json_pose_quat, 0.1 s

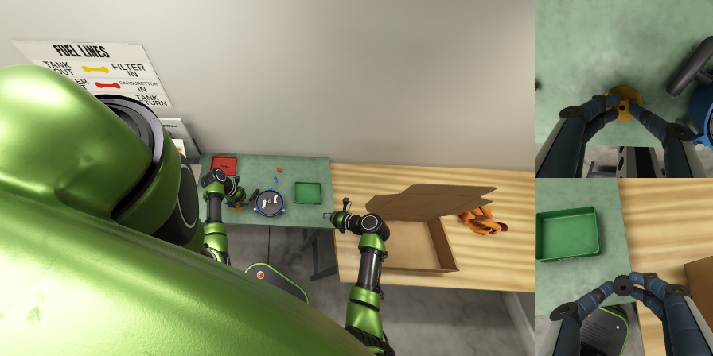R 494 -44 74, 43 18 -88, 46 -89 4, 18, tips 0 -21 145, 12 15 146, -12 14 146. L 317 355 19, -1 3 -100, 43 -90 -4, 11, tips 0 15 144, 12 -13 146, -12 -14 146. Base. Head 33 61. Camera 87 36 954, 40 26 -88, 55 -83 0
{"right": {"position": [0.494, -0.044, 0.074], "rotation": [0.036, -0.942, -0.233, -0.239], "gripper": 0.018, "thumb": [0.000, -0.021, 0.145], "index": [0.012, 0.015, 0.146], "middle": [-0.012, 0.014, 0.146]}, "left": {"position": [0.317, 0.355, 0.019], "rotation": [0.018, -0.975, -0.221, 0.002], "gripper": 0.011, "thumb": [0.000, 0.015, 0.144], "index": [0.012, -0.013, 0.146], "middle": [-0.012, -0.014, 0.146]}, "base": [0.000, 0.000, 0.000], "head": [0.584, 1.073]}

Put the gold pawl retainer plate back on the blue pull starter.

{"right": {"gripper": 0.003, "thumb": [0.000, -0.010, 0.142], "index": [0.012, 0.007, 0.143], "middle": [-0.012, 0.004, 0.142]}, "left": {"position": [0.318, 0.354, 0.045], "rotation": [0.020, -0.975, -0.221, -0.004], "gripper": 0.000, "thumb": [0.000, 0.009, 0.142], "index": [0.012, -0.008, 0.145], "middle": [-0.012, -0.010, 0.145]}}
